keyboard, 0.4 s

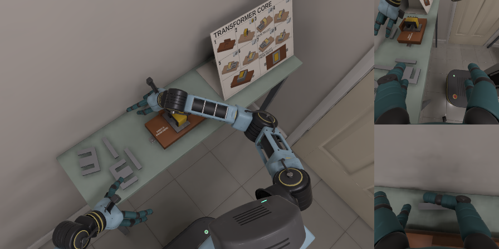R -77 1023 595, -46 77 45, 70 0 71, 63, tips 19 -92 115, 19 -13 111, -19 61 131, -19 -61 131. L -103 936 190, 54 64 54, 70 0 -71, 112, tips 19 66 131, 19 -66 131, -19 -66 131, -19 66 131. Base. Camera 1075, 6 90 43, 100 -7 0

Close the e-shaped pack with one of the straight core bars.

R> a1 f17 w1
